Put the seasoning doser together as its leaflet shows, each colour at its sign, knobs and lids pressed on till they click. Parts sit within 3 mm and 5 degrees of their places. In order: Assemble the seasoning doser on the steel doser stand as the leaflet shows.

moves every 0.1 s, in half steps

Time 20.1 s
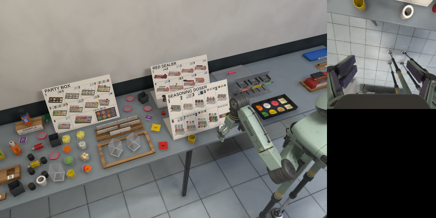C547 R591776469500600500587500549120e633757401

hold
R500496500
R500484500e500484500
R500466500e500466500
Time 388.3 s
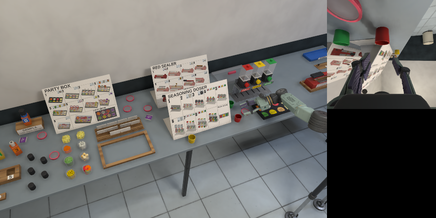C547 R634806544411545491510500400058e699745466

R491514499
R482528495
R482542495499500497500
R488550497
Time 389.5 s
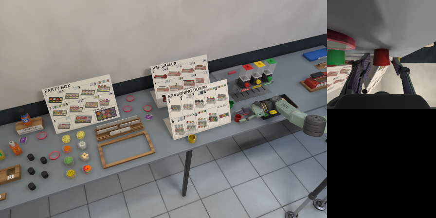C547 R631822543411546491510500400058e696755467

hold
hold
hold
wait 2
R500498500
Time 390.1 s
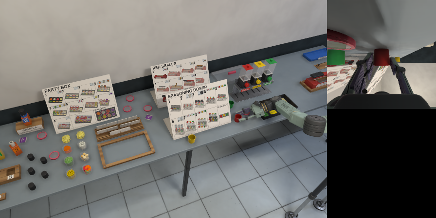C547 R631822543411546491510500400043e696755467

R500486500
R500470500
R500458500
R500452500
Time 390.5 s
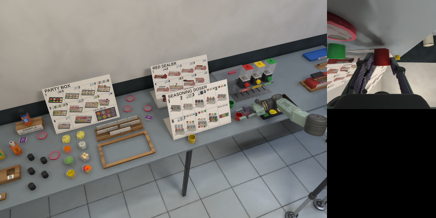C547 R631817543411546491510500400043e697752466

R500462500
R500476500
R500488500
hold
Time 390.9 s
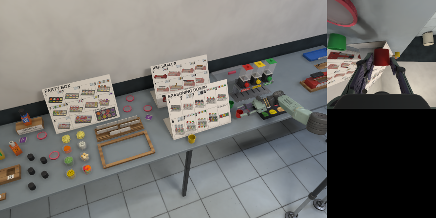C547 R631811543412546491510500400043e698749465

hold
hold
R500480500e504482500
R502458504500504500500e510468495
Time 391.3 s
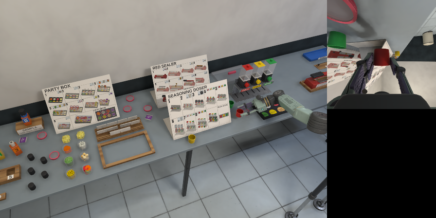C547 R631808543411546491510500400043e698748465

R506444509501510498500
R511446516502518494500e518480469
R516462524499526490500e515502457
R518482531499532490500e513508461
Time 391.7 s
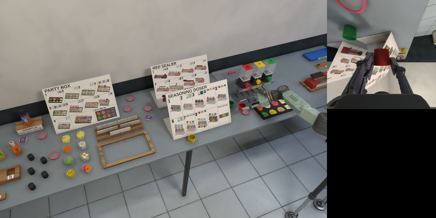C547 R633799547414550505494500400043e702743459

R519496533499534490500
R521502534499536487500
R520504532495536485500
R518504531495534485500
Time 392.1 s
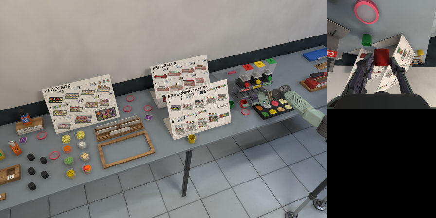C547 R638799554423558525469499405043e705742454

R516504531494534484500
R517504532494534484500e504502490
R517504532492534486500e496520491
R517508532494534487500
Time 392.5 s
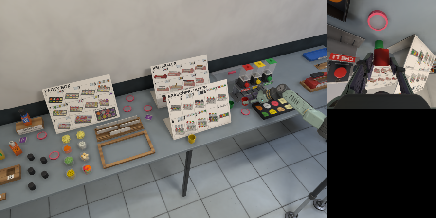C547 R641800561437568539447500415043e705743452

R518512535497536493500
R520516536499538497500
R520520536503536502500
R520522536507536507500
